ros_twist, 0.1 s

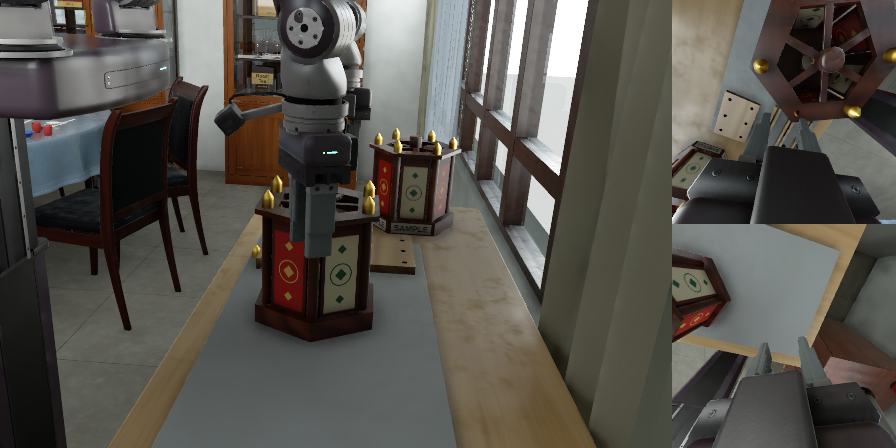R 433 -283 231, 0 0 -100, 44 -90 0, 40. L 436 78 232, 0 -7 -100, -96 -27 2, 38. Base. Camera 497 -927 471, -5 94 -32, 100 7 4

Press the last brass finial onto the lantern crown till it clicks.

right_twist: {linear: {x: 0.000, y: 0.000, z: 0.000}, angular: {x: 0.00, y: 0.00, z: 0.00}}
right_gripper: {position: 0.040}
left_twist: {linear: {x: -0.080, y: 0.057, z: -0.043}, angular: {x: 0.18, y: -0.01, z: 0.63}}
left_gripper: {position: 0.038}
cmd_vel: {linear: {x: 0.000, y: 0.000}, angular: {z: 0.00}}
